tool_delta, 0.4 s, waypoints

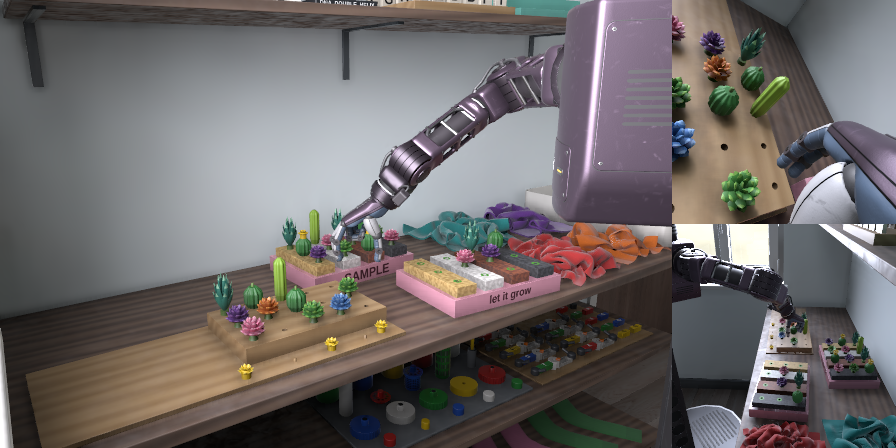R 36 331 1006, 1 100 0, -97 1 23, 60, tips 12 3 105, 20 75 105, 5 76 105, -8 34 55, -18 33 49. Base. Camera 1227, -1 26 97, 100 2 0

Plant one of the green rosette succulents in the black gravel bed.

R517522518500500500501t500500500i500501500m500500500r500500500l500500499 B500500500
